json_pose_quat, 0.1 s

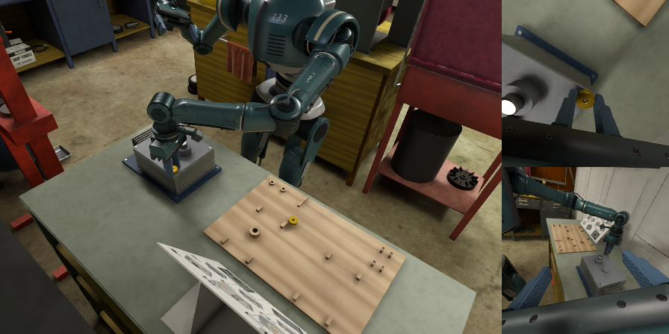R 307 -213 347, 26 93 -25, 90 -14 41, 110. L 563 113 121, 0 0 -100, 88 48 0, 26. Base. Camera 869 782 800, -49 -54 -69, -76 65 3
{"right": {"position": [0.307, -0.213, 0.347], "rotation": [0.256, -0.512, -0.604, -0.554], "gripper": 0.110}, "left": {"position": [0.563, 0.113, 0.121], "rotation": [0.001, -0.512, -0.859, -0.002], "gripper": 0.026}, "base": [0.000, 0.000, 0.000]}

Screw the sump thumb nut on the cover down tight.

{"left": {"rotation": [0.001, -0.666, -0.746, -0.002], "gripper": 0.023}}
